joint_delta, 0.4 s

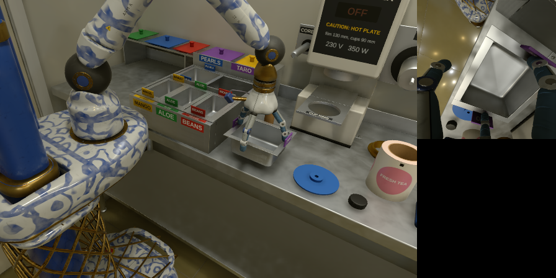R joints 53 30 -4 103 3 47 -57, 321 -377 961, 0 1 -100, 100 -1 0, 142, tips 0 -76 147, 75 40 144, -76 40 144. Torso joints 576. Base. Camera -368 -646 1425, 70 44 -56, 56 -83 5

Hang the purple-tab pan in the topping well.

R469383463516503597633500t500500500i528506482m474505482 B500500500
